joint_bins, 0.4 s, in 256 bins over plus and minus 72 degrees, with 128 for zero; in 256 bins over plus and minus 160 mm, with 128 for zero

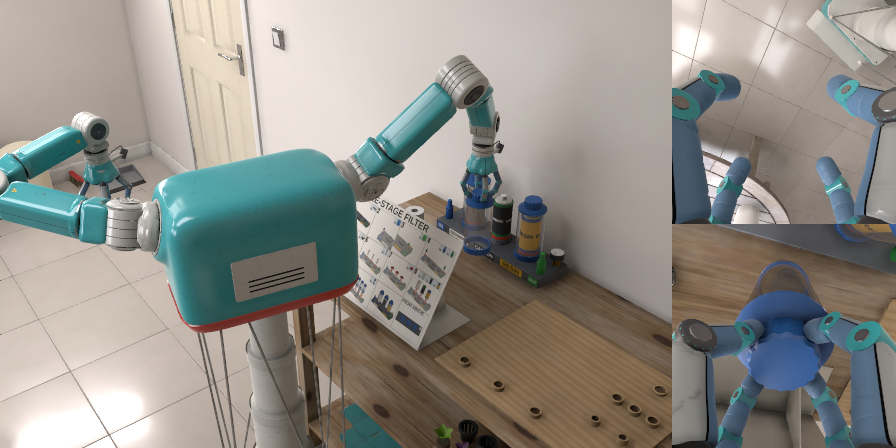R joints 23 140 -81 108 -41 44 -24, 123 -672 251, 0 -1 -100, -95 32 -1, 41, tips 0 -27 122, 27 0 122, 0 27 122, -27 0 122. L joints 76 79 -53 125 -73 98 -31, 355 294 347, 0 0 -100, -9 -100 0, 80, tips 0 46 123, 47 0 123, 0 -47 123, -46 0 123. Torso joints 581. Base. Camera -1408 338 1259, 80 -30 -52, -38 -92 -5

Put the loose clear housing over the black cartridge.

125 135 137 116 139 146 148 53 128 128 128 128 128 128 128 128 128 128 128 128 128 128 128 128 128 128 128 161 128 128 128 128 128 128 128 128 128 128 128 128 128 128 128 128
